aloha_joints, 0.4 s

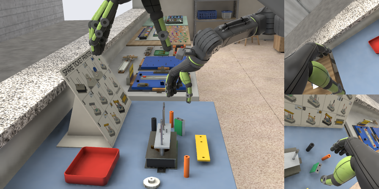R joints 110 78 -115 119 54 -82 94, 443 -417 143, 1 2 -100, 67 -74 -1, 73, tips 15 4 124, 21 91 125, 4 93 125, -12 94 121, -28 96 107. L joints 111 21 -73 80 -107 98 -124, 551 66 410, 0 0 -100, -100 0 0, 96, tips 15 12 123, 21 -106 124, 4 -106 125, -13 -107 122, -28 -104 102. Torso joints 417. Base. Camera 503 619 513, 6 -94 -33, -100 -5 -3
[1.941, 0.360, -1.280, 1.391, -1.861, 1.707, -2.168, 1.00, 0.015, 0.012, 0.123, 0.021, -0.106, 0.124, 0.004, -0.106, 0.125, -0.013, -0.107, 0.122, -0.028, -0.104, 0.102, 1.915, 1.356, -2.012, 2.079, 0.938, -1.433, 1.634, 0.76, 0.015, 0.004, 0.124, 0.021, 0.091, 0.125, 0.004, 0.093, 0.125, -0.012, 0.094, 0.121, -0.028, 0.096, 0.107, 0.417, 0.000, 0.000, 0.000]

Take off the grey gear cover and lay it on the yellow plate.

[1.943, 0.358, -1.280, 1.387, -1.861, 1.708, -2.170, 1.00, 0.015, 0.012, 0.123, 0.021, -0.106, 0.124, 0.004, -0.106, 0.125, -0.013, -0.107, 0.122, -0.028, -0.104, 0.102, 1.952, 1.309, -1.955, 2.094, 1.015, -1.360, 1.453, 0.59, 0.015, 0.012, 0.124, 0.021, 0.085, 0.125, 0.004, 0.084, 0.125, -0.012, 0.081, 0.122, -0.027, 0.086, 0.109, 0.416, 0.000, 0.000, 0.000]
